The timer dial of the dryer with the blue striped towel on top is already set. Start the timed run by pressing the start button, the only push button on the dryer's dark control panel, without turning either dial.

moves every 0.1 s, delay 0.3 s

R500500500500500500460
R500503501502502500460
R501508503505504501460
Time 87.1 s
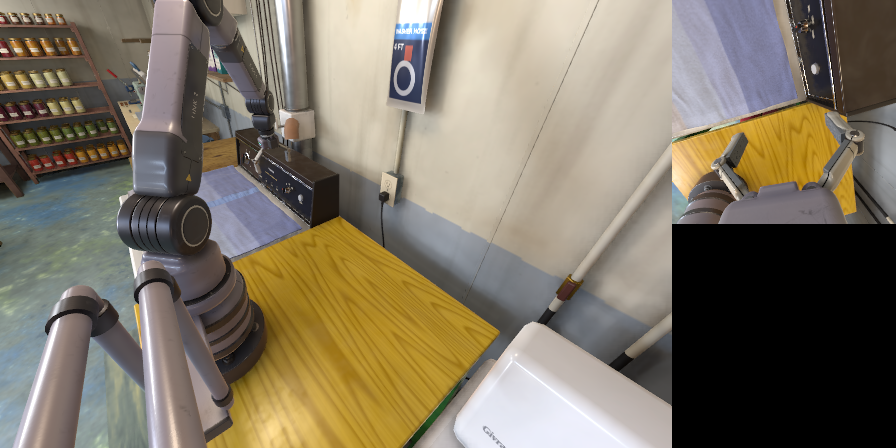C536 R451587445502599517579488560092

R501513505508507502460
R502518506511510502460
R502520507512511502460
R502520508512512502460
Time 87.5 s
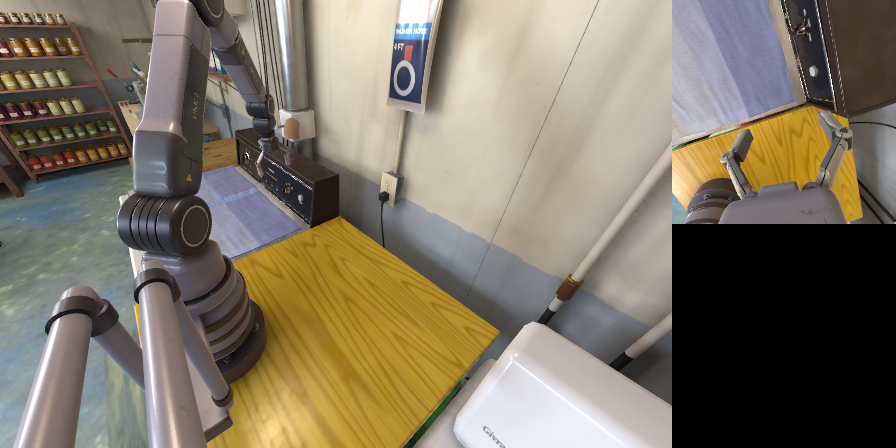C536 R452589446502598522582486555077

R502520508512512501460
R502519508511513499460
R502520508510513499464
R502520509509514499500
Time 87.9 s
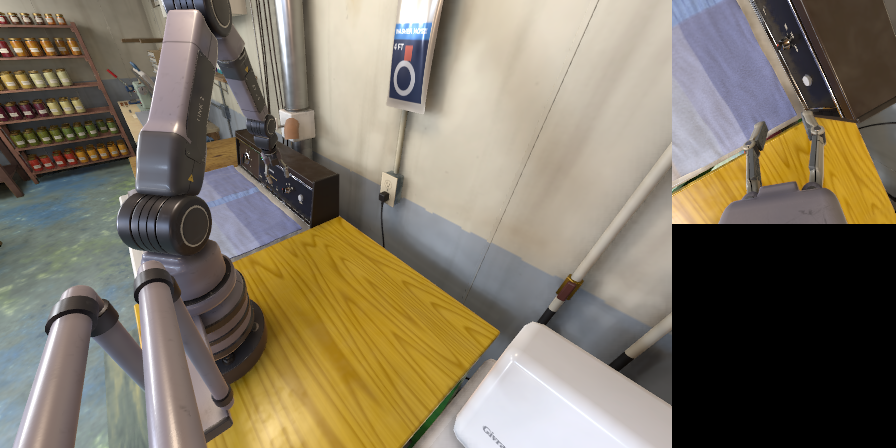C536 R452598449505592538591480537041

R501520509508515498500
R501521508508515497500
R501521508507515497500
R500521509506515498500
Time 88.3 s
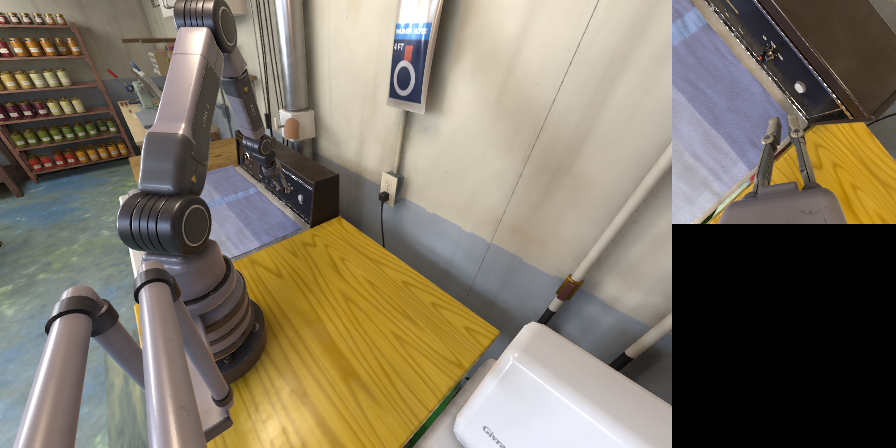C536 R453607453515586549596475514005

R500521509505516498500
R501521509505516498500
R500522509505516499500
R500522510505516500500
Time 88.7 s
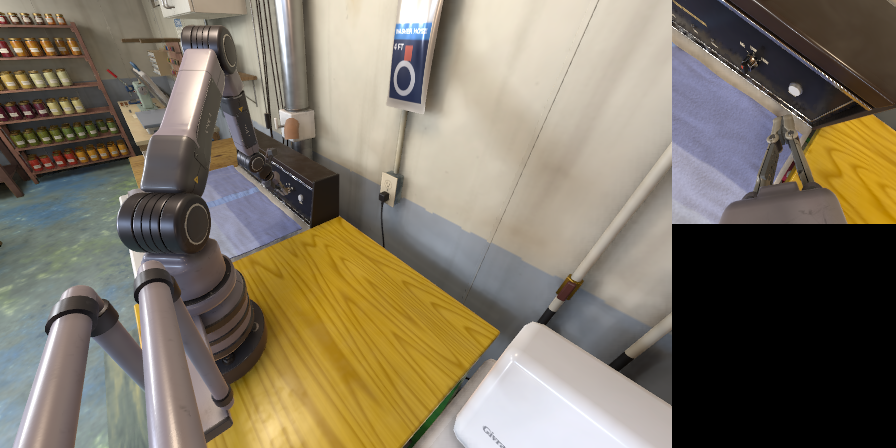C536 R453616457531580552595471489000

R500519508504514500500
R501514506503510500500
R500508504501506500500
R500503502
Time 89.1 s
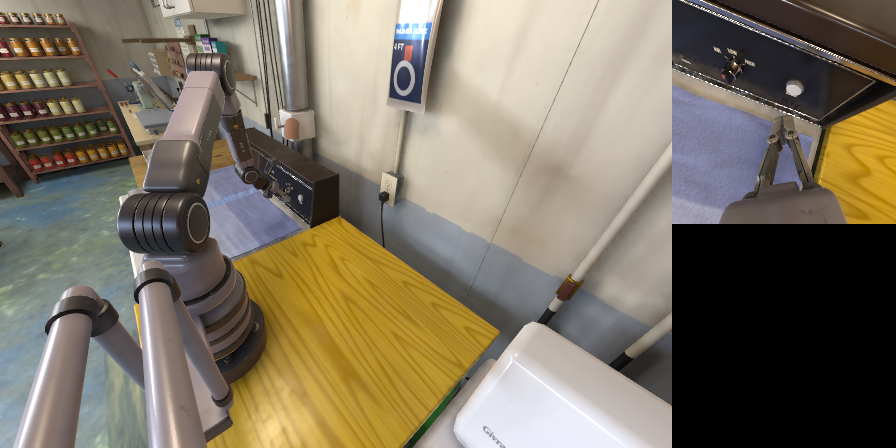C536 R454626461544575549589471464000

R500501500
hold
hold
R505500504
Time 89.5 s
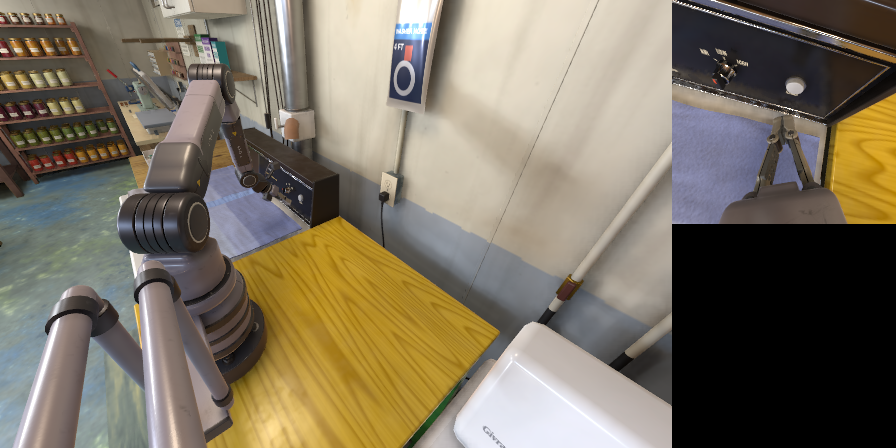C536 R454629463548575546586472457000

R512500510
R515501512
R514501511
R511501509
R509501507
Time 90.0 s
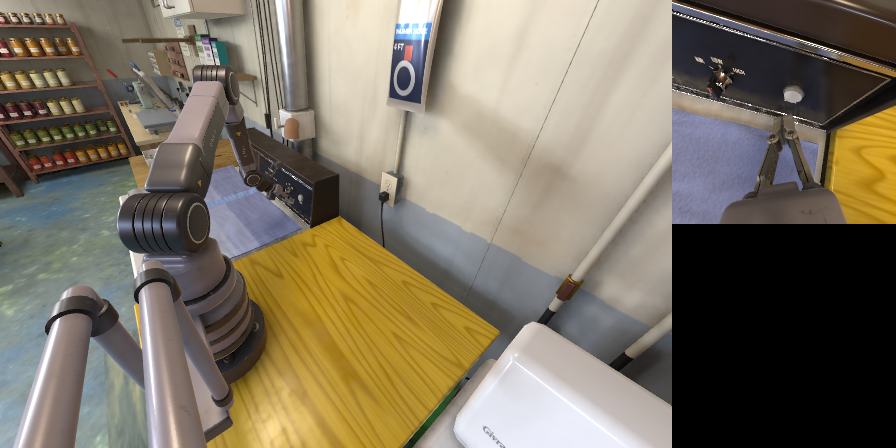C536 R457629465548575546586472457000

R507501505
R505501504
R505501504
R504501503501500499500
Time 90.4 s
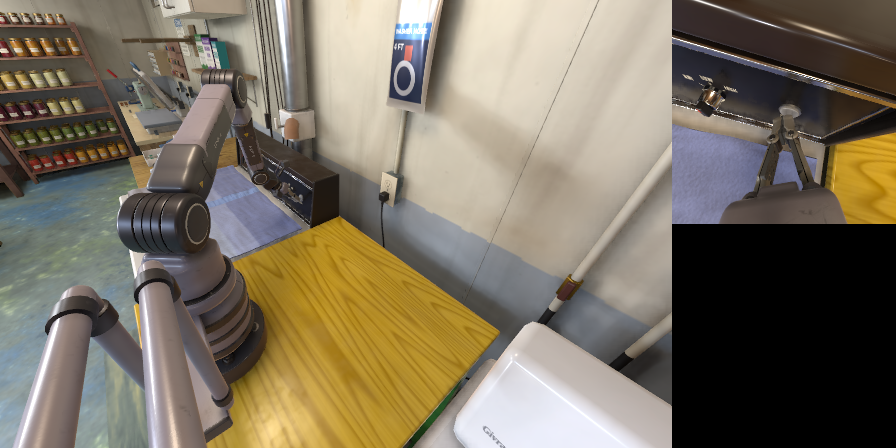C536 R462629469548575546586472457000

R501500501
R497499497
R490498492
R483496487
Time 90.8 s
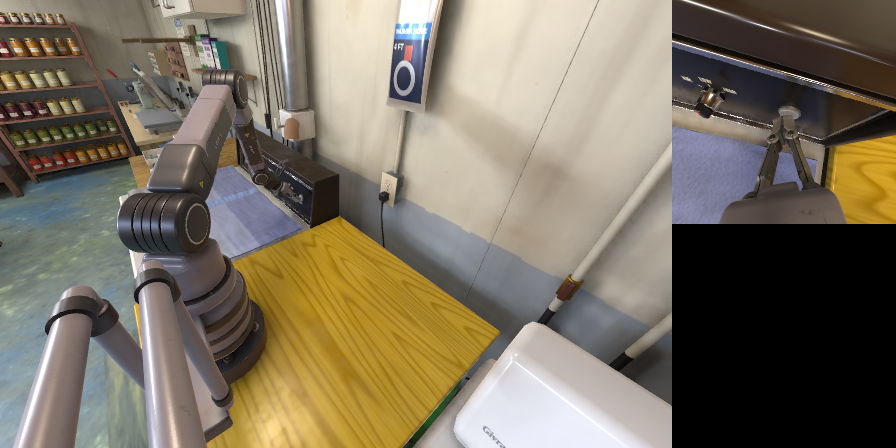C536 R462629469548575546586471457000

R485497489
R493498495
hold
hold
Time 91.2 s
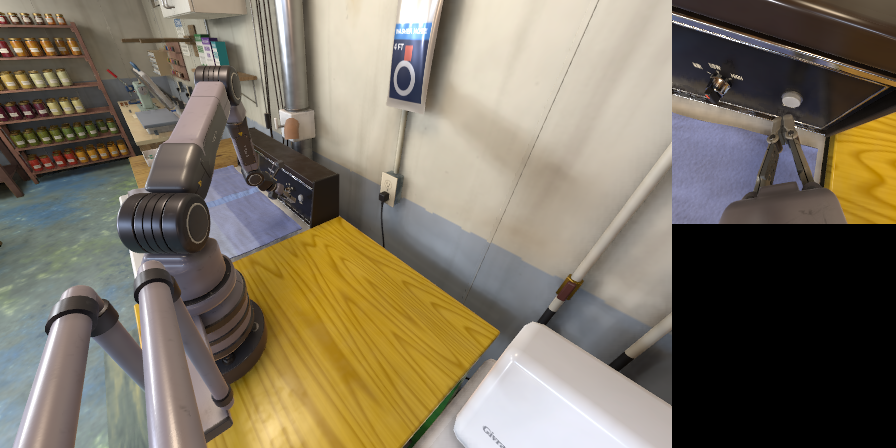C536 R457628465548574547586471457000

hold
hold
hold
R495494489500500500540
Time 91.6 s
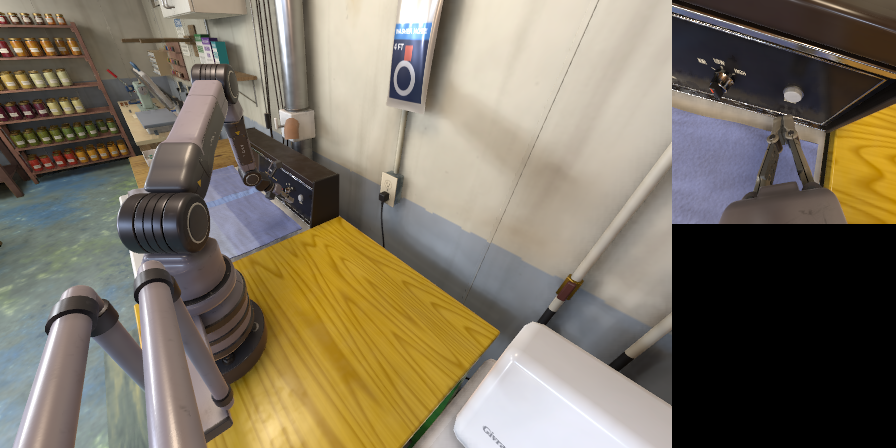C536 R456628464548574547586471457000

R491487477500500500540
R489477473500500500540
R489469473500500500540
R490464476500500500540
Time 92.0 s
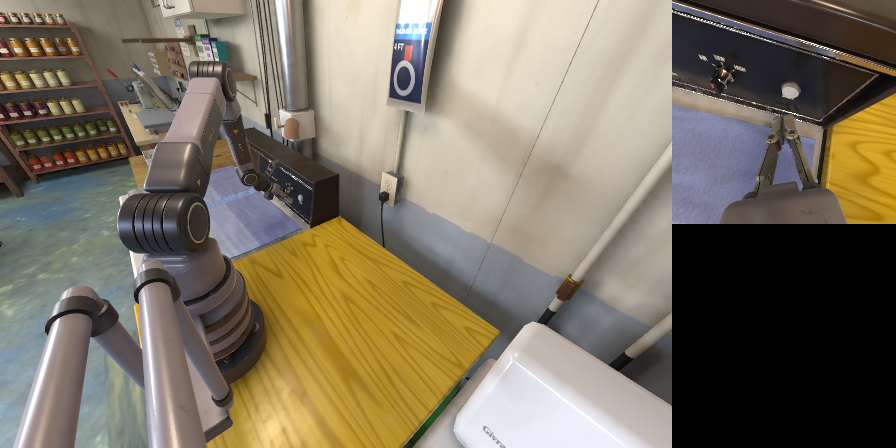C536 R455627462548574547586471457000

R492463480500501500540
R494467484499501500540
R495474489499500500540
R498486494500500500540
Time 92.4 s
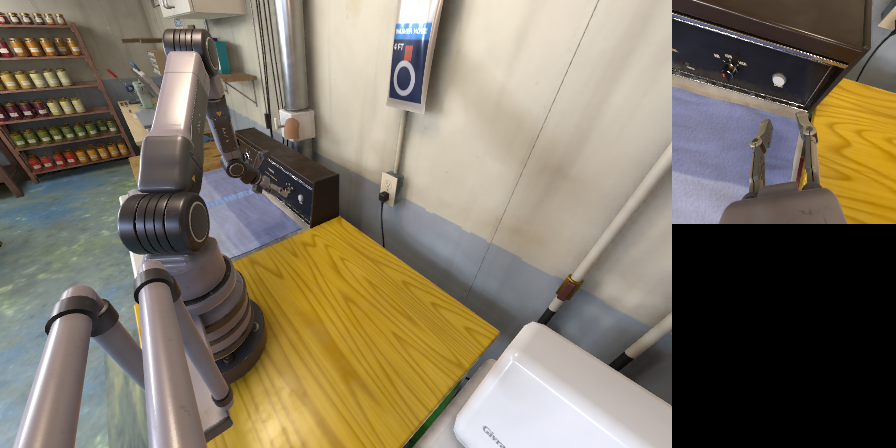C536 R450612450548574547586472457037

R500496498500500500533
hold
hold
hold
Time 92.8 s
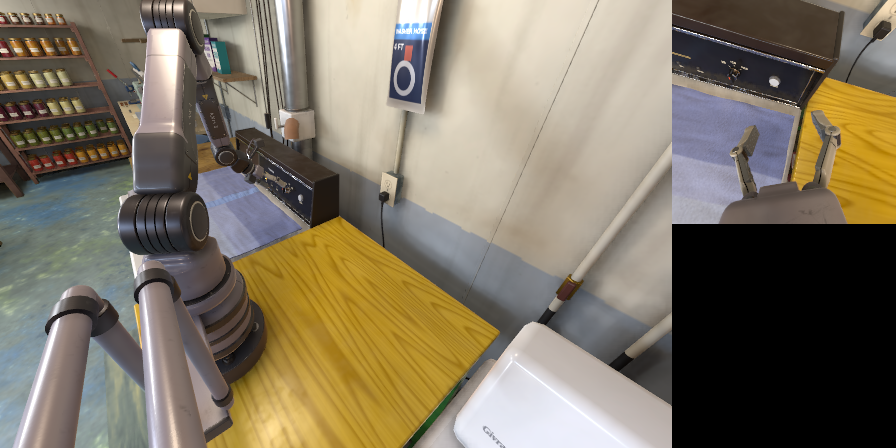C536 R448603446548574546586471457068

hold
hold
hold
hold
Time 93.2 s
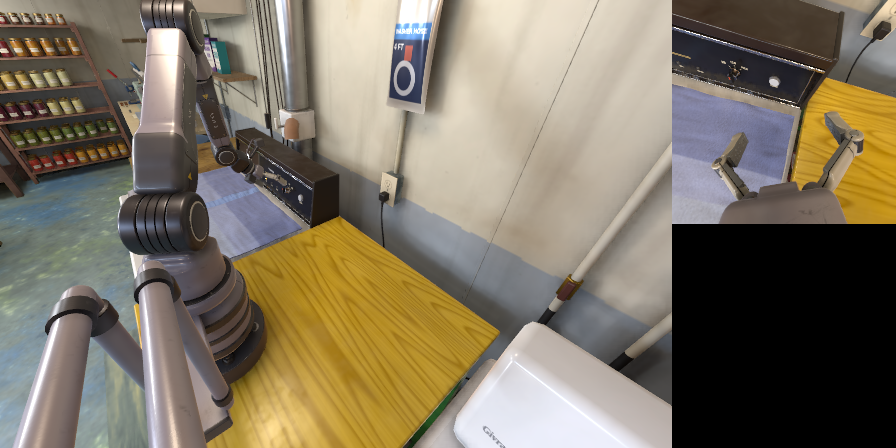C536 R449603446548574546586471457092

hold
hold
hold
hold
